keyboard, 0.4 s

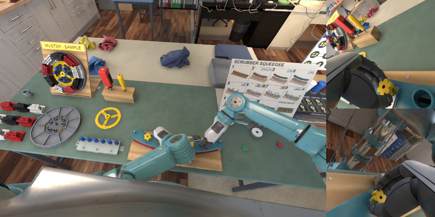R 203 589 224, -3 100 -2, -78 -4 -63, 23, tips 16 30 123, 23 66 125, 6 69 125. L -4 589 231, -2 100 3, 62 4 -78, 22, tips 15 -29 123, 24 -67 125, 6 -66 124. Base. Camera 682, 0 82 58, 100 0 0

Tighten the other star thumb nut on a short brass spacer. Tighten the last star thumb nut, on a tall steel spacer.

R> a1 f1 s2 e26 x17 thumb 0 5 -1 index 1 -4 -1 middle 0 -4 -1 L> a2 f1 w2 e25 x18 thumb 0 -2 0 index 0 3 -1 middle 0 2 1
